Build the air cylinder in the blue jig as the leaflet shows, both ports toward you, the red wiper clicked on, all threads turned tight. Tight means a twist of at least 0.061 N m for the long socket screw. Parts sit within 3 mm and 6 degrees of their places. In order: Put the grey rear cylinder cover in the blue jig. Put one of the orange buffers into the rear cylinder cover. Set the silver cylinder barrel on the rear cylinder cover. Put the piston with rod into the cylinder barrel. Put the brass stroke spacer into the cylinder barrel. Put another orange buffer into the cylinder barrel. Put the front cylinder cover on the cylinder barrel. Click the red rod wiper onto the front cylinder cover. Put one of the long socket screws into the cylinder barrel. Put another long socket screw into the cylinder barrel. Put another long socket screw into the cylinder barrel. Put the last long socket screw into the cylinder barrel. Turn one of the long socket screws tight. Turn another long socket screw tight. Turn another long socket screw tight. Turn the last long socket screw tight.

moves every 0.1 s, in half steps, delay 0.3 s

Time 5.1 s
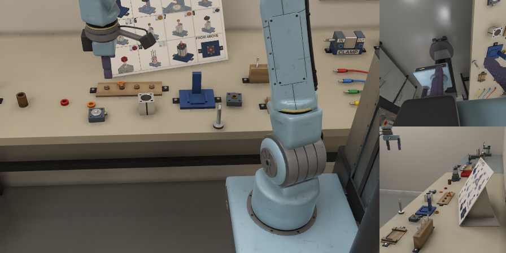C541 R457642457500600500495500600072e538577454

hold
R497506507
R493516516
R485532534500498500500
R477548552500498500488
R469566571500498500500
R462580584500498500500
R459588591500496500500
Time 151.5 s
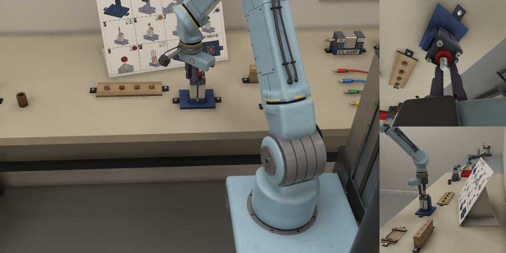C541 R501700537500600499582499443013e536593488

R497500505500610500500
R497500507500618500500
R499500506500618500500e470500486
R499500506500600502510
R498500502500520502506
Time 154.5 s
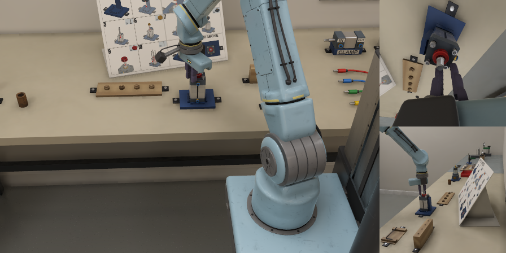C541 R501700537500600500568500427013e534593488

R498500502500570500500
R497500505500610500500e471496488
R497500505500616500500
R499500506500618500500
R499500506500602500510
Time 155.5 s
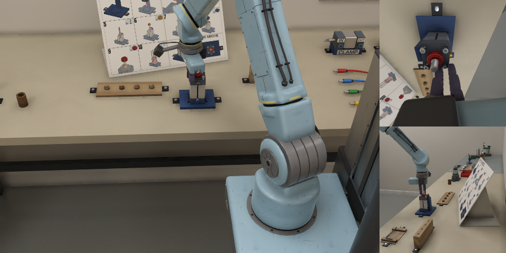C541 R501700538500600499541499409013e533593487

R505500495502398500487
R500500498502480500500
R498500502500568500500e484498493
R497500505500608500500
R497500505500616500500
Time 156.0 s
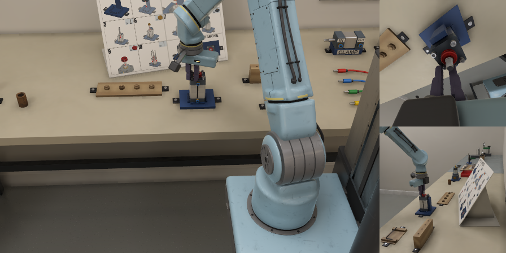C541 R502700536500600500598500479008e539593490

R499500506500618500500
R499500506498600502510e479500490
R498500502500518502506
R498500498500432500500
R499500494500388500500
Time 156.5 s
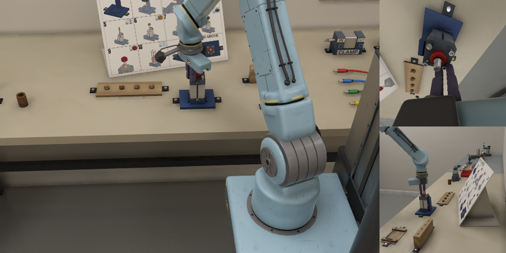C541 R501700537501600500545499411007e531592486

R501500496500382500500e539502518
R503500493500384500500
R505500495500400500487
R502500498500480500500
R498500502500568500500
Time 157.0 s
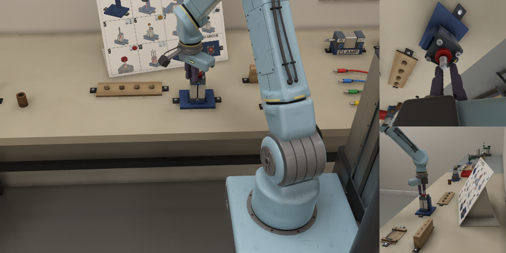C541 R501700537500600500588499452013e538593489

R497500505500610500500e470498486
R497500507500616500500
R499500506500616500500
R499500506500606500510e475500489
R499500504500550502506
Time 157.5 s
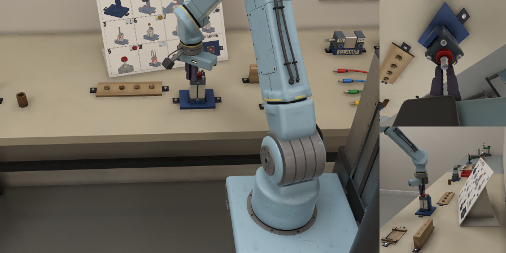C541 R501700537500600500579499439006e536593488

R498500500500492502500
R500500498500466500500
R500500498500460500500
R500500500500460500500
R500500498500454500500
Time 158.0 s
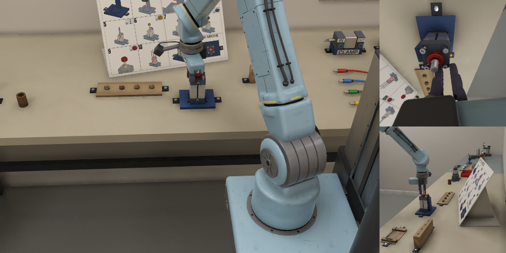C541 R501700538500600500532500405013e532593486

R499500496500428500500
R501502494500400500500
R503500493500386500500e535502517
R503500495502398500487
R502500500502482500500
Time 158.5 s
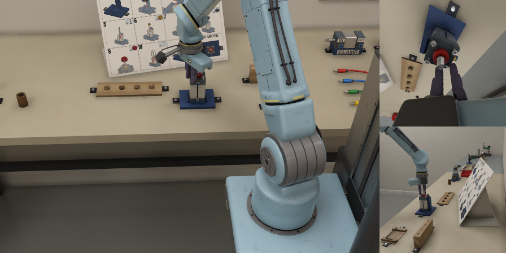C541 R501700537500600499569500428013e534593488

R498500502500568500500
R497500505500610500500e473498488
R497500505500614500500
R499500504500586500500
R498500502500554500500
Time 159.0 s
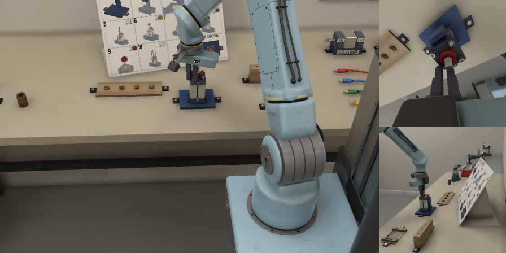C541 R502700536500600500591500458007e537593489

R500500502500542502500
R500500502498538502500
R498500502498538500500
R498500502500528500510
R498500500502472500506
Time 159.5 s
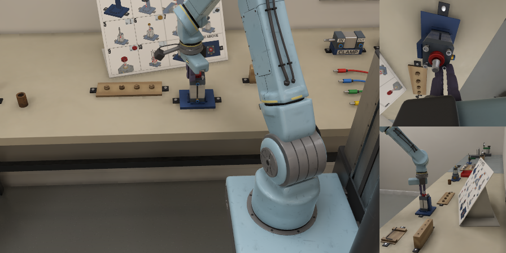C541 R501700537500600500540500408007e532592486

R498500498500414500500e530502514
R499500496500388500500
R501500494500382500500
R503500493500382500500
R505500495500398500487e532502515
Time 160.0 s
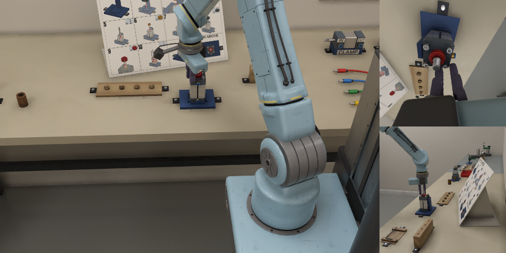C541 R501700537501600500550499413013e532593487

R502500500500480500500
R498500502500568500500
R497500505500610500500
R497500505500614500500e470498486
R497500505500586500500
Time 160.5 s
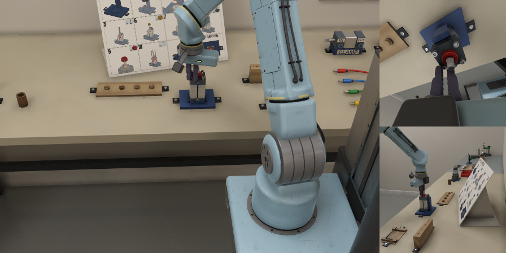C541 R502700536500600500597500476007e539593490

R499500504500556500500
R500500502500542502500
R500500502500538502500
R500500502500536500500
R498500502500528500510
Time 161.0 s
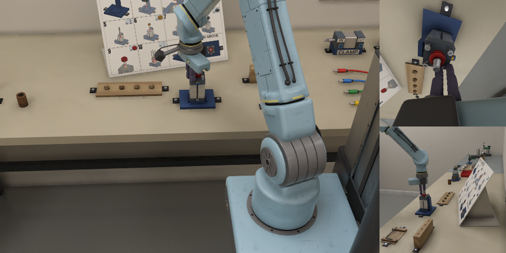C541 R501700537501600499547499412006e532593487

R498500500500474500506
R498500498500414500500e526502515
R499500496500388500500
R501500494500382500500
R503500493500382500500e536502514
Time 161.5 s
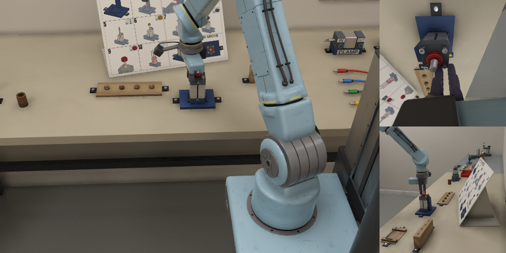C541 R501700538500600499540499409013e533593487

R503500495500398500487
R502500500500482500500
R498500500500570500500
R497500503500612500500e470496486
R497500505500618500500
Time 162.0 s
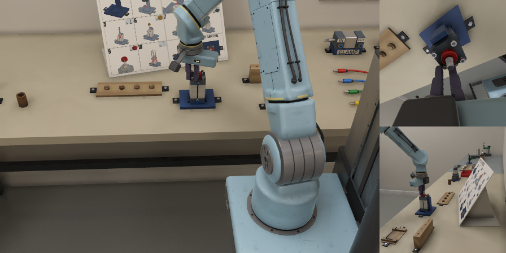C541 R502700536500600499598500482007e539593490

R499500506500618500500
R499500506500610500500
R500500498500480500500
hold
hold
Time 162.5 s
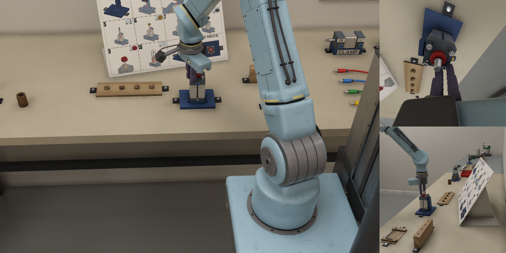C541 R501700537501600499545499411007e532592486

hold
hold
R496500499500466502510e514502509
R491500498500430502506
R495500495500416500500
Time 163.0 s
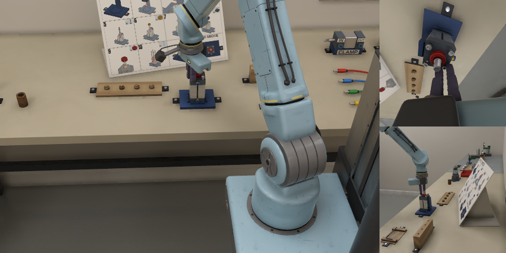C541 R501700537501600500553499415007e532592486

R499500494500418500500
R503500495500416500500e529502512
R505500497500428500487
R504500499500482500500
R498500500500540500500
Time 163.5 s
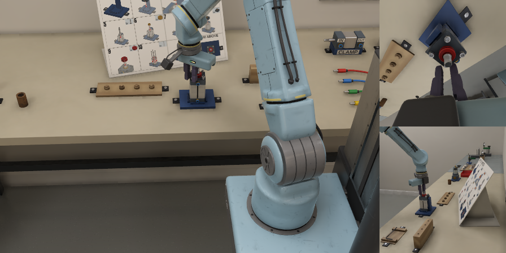C541 R500700536500600500593500464013e538593489

R495500503500566500500
R497500503500570500500
R499500504500570500500
R499500504500570500500e487500495
R499498504500570500500
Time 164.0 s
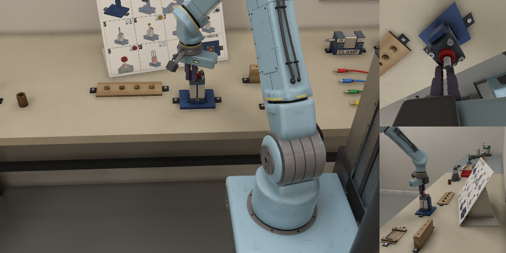C541 R501700536501600500588499453006e536593488

R499498504500570502500
R499500504500570502500
R500500502500566500500
R500500502500540500500
hold
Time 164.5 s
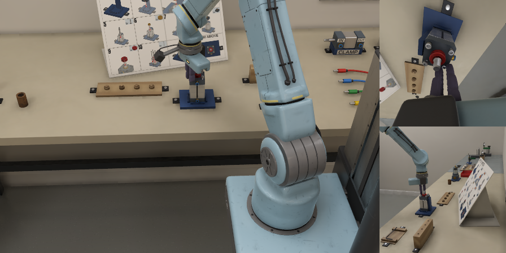C541 R501700537500600500540500408007e531592486

hold
R500498500500500500510
R500498500500500500508
hold
hold
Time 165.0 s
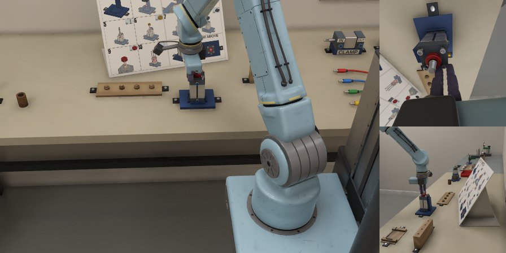C541 R501700538500600500517500401007e529593485

hold
R500500502
R499496504
R501486504
R500474502500496500500
R505464505500480500500
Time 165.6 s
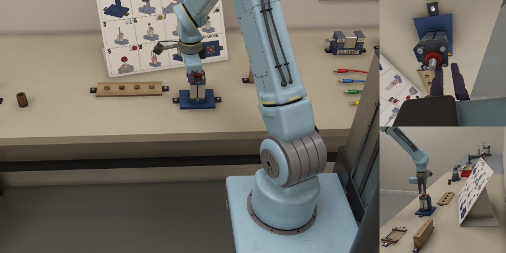C541 R501700538500600500517500401015e529592485

R509460512500462500500
R514466517500442500500e534492505
R519476520500426500500
R520490524500418500500
R517504523500420500500
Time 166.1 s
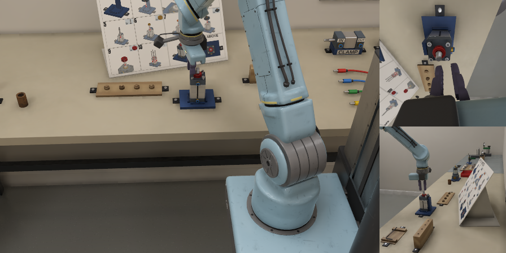C541 R502691540500600500536500407015e534590483

R517518523500426500500
R517528519500436500500
R511534512500458500500
R506536507500476500500e508518525
R500530502e504514518
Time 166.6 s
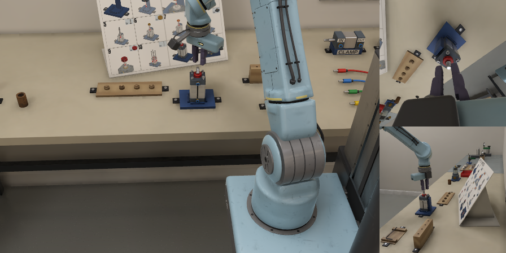C541 R507692546500600499589500454015e541592490

R502524500e501510512
R500512498
R500504500
hold
hold
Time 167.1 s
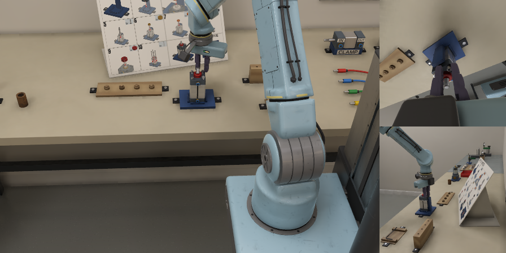C541 R508700547500600499595500469015e542596494

R504500499502484500497
R506500499502470498500
R505498497500468498500
R503500497500480500500
R504500499500532500485
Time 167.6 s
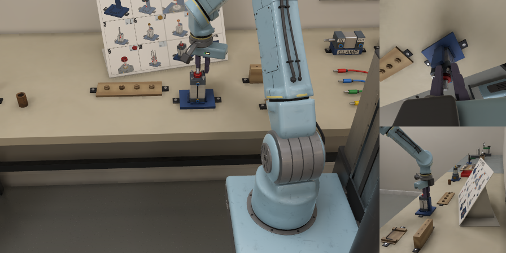C541 R509700547501600500598499479015e543596494

R504500501500588500500
R504500501500612500500e473496488
R506500501500618500500
R506500499500618500500
R504500499500598500510
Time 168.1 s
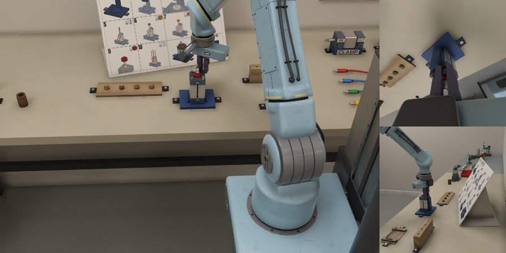C541 R510700547501600500585499448007e541595493

R500500500500518500506
R495500503500430500500e525502513
R495500503500390500500
R494500501500384500500
R493500497500384500500
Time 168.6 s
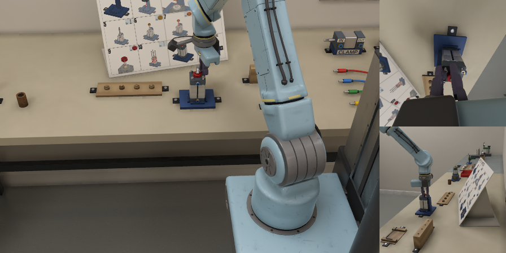C541 R511700547501600500541499409013e534594490

R497500497500398500487
R502500500500480500500e511502504
R504500501500570500500
R504500501500610500500
R504500499500616500500
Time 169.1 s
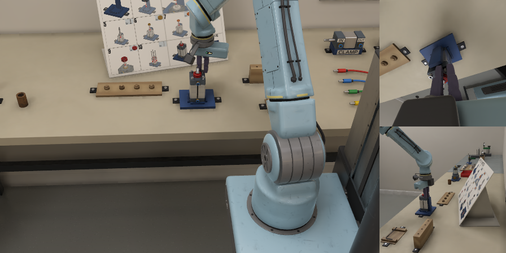C541 R510700547500600500598500481007e542595494

R504500499500616500500e472496486
R503500497500602500510
R500500500500518502506
R495500503500432500500
R497500503500390500500
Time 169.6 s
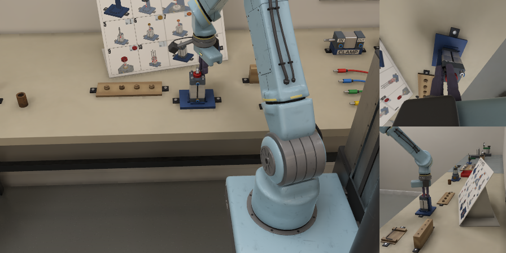C541 R511700547501600500529499404010e535594490

R494500501500384500500e537504518
R495500497500382500500
R498500498500400500487
R500500498500482500500
R502500502500568500500
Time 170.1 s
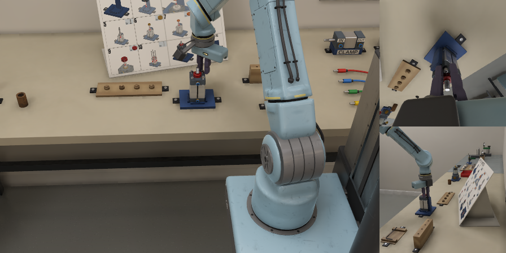C541 R510700547500600500588500453013e540595493

R504500501500610500500e472496486
R504500499500618500500
R506500499500618500500
R503500497500600500510
R500500500500516500506e500500502
